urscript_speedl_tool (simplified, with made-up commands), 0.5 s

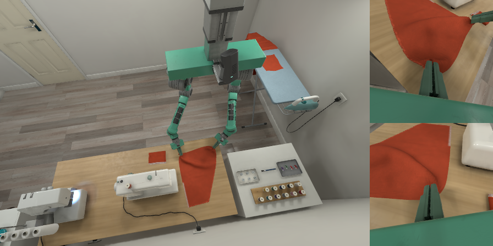R -82 1344 389, 32 57 -76, -83 -23 -52, 2. L 201 1342 454, -62 57 -54, -66 -1 75, 2. Base. Camera 1377, -3 88 47, 100 4 0

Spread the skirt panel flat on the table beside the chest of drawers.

right: speedl(in_tool([-0.062, -0.024, -0.017, -0.01, 0.01, 0.29]), a=5)
right: rq_move(255)
left: speedl(in_tool([-0.048, 0.047, 0.008, -0.01, -0.01, 0.01]), a=5)
left: rq_move(255)
set_base([0.000, 0.000, 0.000])
